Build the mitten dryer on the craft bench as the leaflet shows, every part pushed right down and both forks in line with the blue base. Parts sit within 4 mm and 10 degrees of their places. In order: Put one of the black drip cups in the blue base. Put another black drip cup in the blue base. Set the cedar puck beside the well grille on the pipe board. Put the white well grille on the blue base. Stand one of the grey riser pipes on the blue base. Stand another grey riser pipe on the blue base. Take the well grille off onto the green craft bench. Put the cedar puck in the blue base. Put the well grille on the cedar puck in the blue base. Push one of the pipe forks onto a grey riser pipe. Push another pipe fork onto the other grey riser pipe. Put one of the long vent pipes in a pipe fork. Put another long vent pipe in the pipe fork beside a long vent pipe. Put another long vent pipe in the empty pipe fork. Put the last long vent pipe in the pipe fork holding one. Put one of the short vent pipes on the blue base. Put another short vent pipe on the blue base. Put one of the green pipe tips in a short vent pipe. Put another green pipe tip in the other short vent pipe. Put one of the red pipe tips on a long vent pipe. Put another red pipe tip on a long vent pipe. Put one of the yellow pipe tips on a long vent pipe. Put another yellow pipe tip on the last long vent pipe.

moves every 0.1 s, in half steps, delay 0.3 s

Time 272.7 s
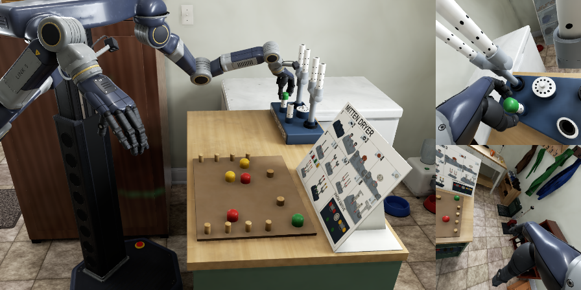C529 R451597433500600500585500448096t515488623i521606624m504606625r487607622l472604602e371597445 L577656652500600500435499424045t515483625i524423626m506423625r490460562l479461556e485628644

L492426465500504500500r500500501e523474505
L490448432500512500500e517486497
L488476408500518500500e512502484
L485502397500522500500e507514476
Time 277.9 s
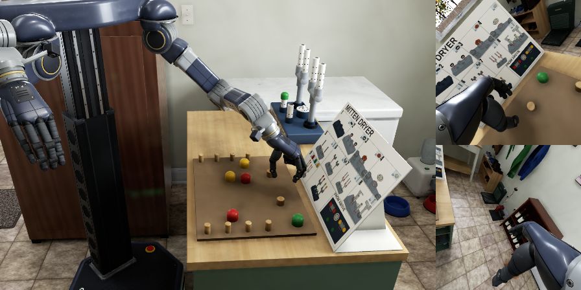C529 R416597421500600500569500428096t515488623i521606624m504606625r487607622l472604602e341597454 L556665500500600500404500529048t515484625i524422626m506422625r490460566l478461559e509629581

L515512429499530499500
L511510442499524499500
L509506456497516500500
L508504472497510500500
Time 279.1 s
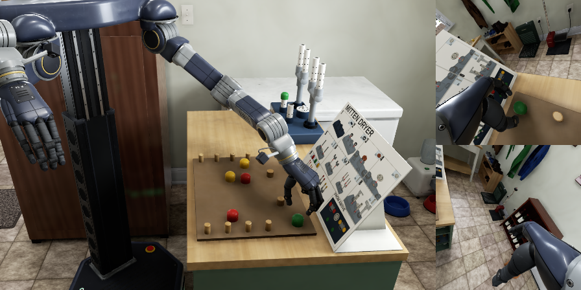C529 R416597421500600500569500428096t515488623i521606624m504606625r487607622l472604602e341597454 L561671472500600500418500558048t515484625i524422626m506422625r490460566l478461559e511619562

L499516501t500497500i499502500m500501500l501500500
L499534501t501492499i499504499m500504499r500500499l501500499e497500492
L497540500t500497500i500502500m500502500r500501500l501500500
L499536499500502500500t500501500r500500501
L499530501i500499500r500500501l500500501
L500520503i500499500
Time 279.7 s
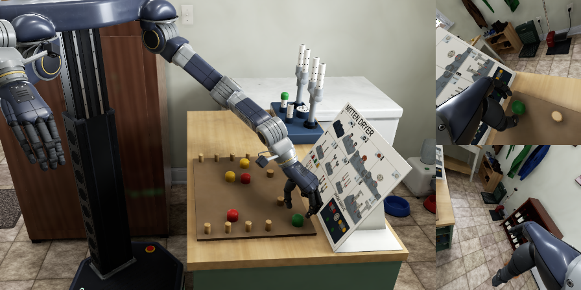C529 R416597421500600500569500428096t515488623i521606624m504606625r487607622l472604602e341597454 L561676472500600500418500558041t515480624i523425625m506424625r490460565l479461559e510620561

L500510503
hold
hold
Lt500496500i500504500m500504500
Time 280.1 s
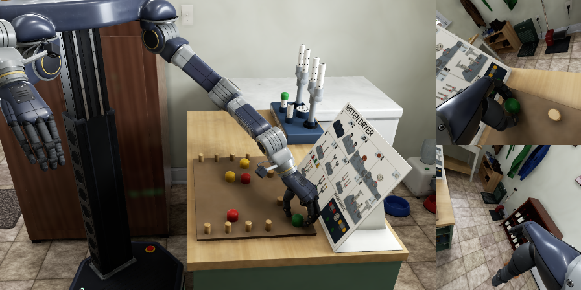C529 R416597421500600500569500428096t515488623i521606624m504606625r487607622l472604602e341597454 L561682472500600500419500558044t515482624i524424625m506424625r490460566l479461560e509620560

L499500504t500495500i500505500m500505500
Lt500495500i500505500m500505500
Lt500495500i500505500m500505500
L499498501t500496500i500505500m500505500
Lt500496500i500505500m500505500
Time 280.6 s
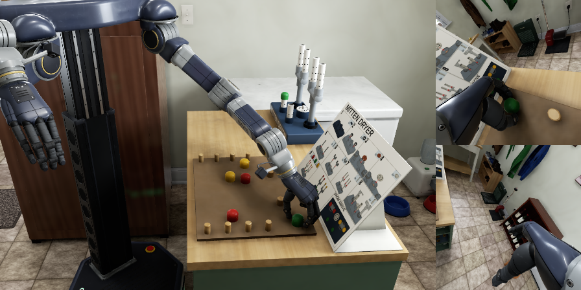C529 R416597421500600500569500428096t515488623i521606624m504606625r487607622l472604602e341597454 L561682472500600500419500558036t515479624i524428625m506428625r490460566l479461560e509621560

Lt500501500i500501500m500505500
Lt500496499i500502499m500501499
L500496503t501490498i499504499m500503499r500500498l500500498
L500484503t501485497i499506499m500504498r500500497
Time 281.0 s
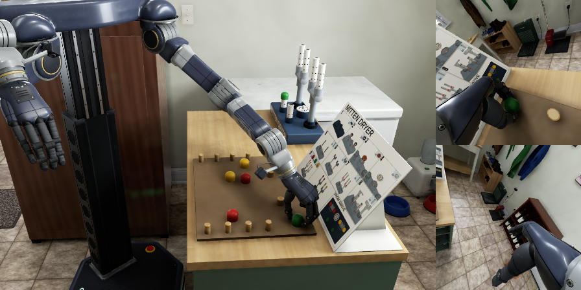C529 R416597421500600500569500428096t515488623i521606624m504606625r487607622l472604602e341597454 L561682472500600500419500558029t515476625i524432626m506433626r490460566l479461560e509621560

L499472504i499506499m500505498r500500497l501500497
L499478504t501487497i499508498m500507498r500500497
L500490503r500500497l501499497
Lt501487497r500500497
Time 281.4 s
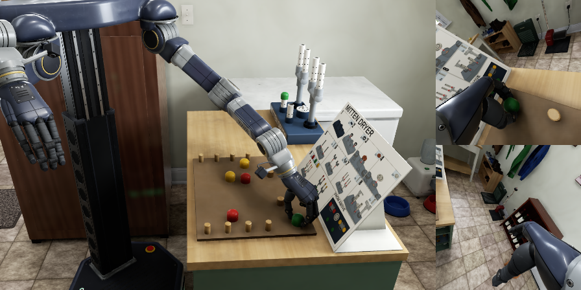C529 R416597421500600500569500428096t515488623i521606624m504606625r487607622l472604602e341597454 L561680472500600500419500558027t515474624i524432626m506433625r490460564l478461558e509620560

Lt501486496r500500497l500500498
Lr500500497l500500498
Ll500500498
L499494504i499508498m500507497r500499498l500499498
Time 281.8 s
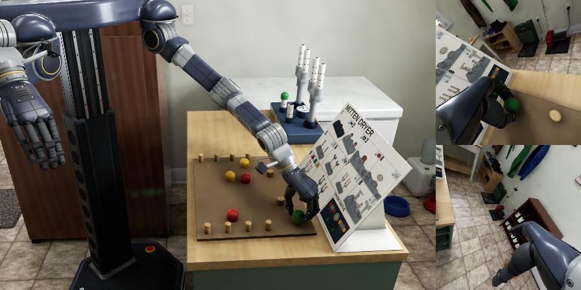C529 R416597421500600500569500428096t515488623i521606624m504606625r487607622l472604602e341597454 L561678472500600500419500558027t515475624i524433625m506433625r490460561l479460555e510620560

L499474510500498500500
L502452518
L505436541500494500500t502485497r500499499l500499499
L507432568500488500500
